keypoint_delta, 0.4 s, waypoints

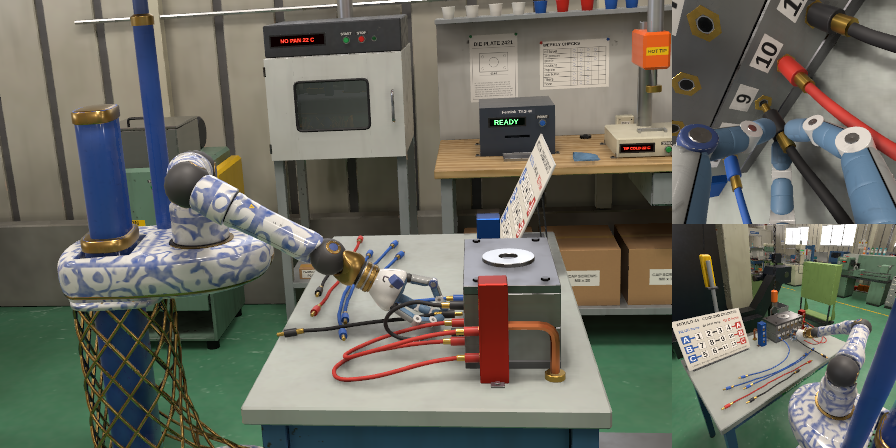R 167 644 1674, 86 50 -12, -50 87 6, 9, tips 0 -16 143, 10 4 143, -10 3 144. Base. Camera 1525, -2 26 97, 100 6 0

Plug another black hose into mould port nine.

R511499499495509500504493499t500512495i480491487m521491487 B500500500
